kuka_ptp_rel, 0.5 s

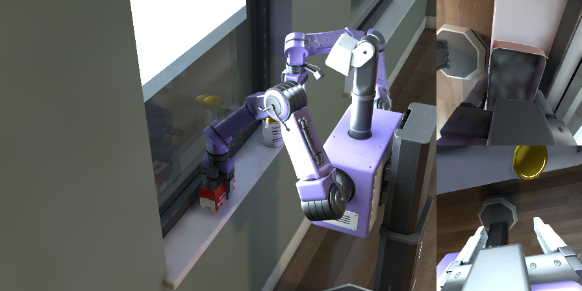R joints 149 61 71 125 87 126 -161, 327 -205 232, 0 0 -100, 0 -100 0, 94. L joints 156 -11 16 108 13 -55 124, 460 129 48, 0 9 -100, 100 -1 0, 70. Torso joints 585. Camera -305 1462 1240, 41 -73 -55, -89 -46 -5

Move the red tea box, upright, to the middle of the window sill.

R: PTP_REL {A1 0.00, A2 -0.08, A3 0.04, A4 -0.03, A5 0.04, A6 0.00, A7 0.04}
L: PTP_REL {A1 -7.44, A2 -2.93, A3 12.02, A4 -11.46, A5 -6.68, A6 -5.74, A7 19.24}
L: GRIP(67.7)
